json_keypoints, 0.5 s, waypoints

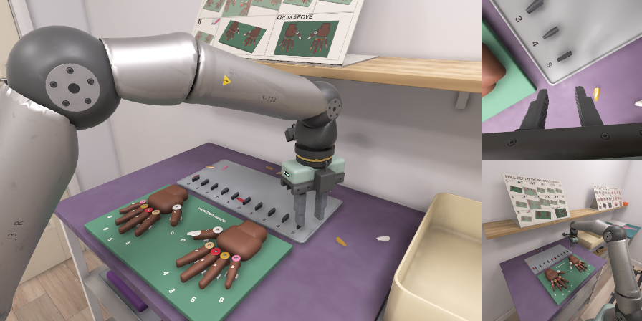R 579 -177 63, 0 -2 -100, 90 -44 1, 35. Base. Camera 125 -398 414, 68 60 -42, 65 -76 -2
{"arm": {"points": [579.4, -175.2, 183.4, 554.6, -165.3, 63.3, 604.0, -189.4, 63.6]}, "base": [0.0, 0.0, 0.000]}

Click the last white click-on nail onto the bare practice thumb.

{"arm": {"points": [685.7, -293.8, 149.7, 658.9, -286.1, 29.8, 711.8, -300.7, 29.6]}}
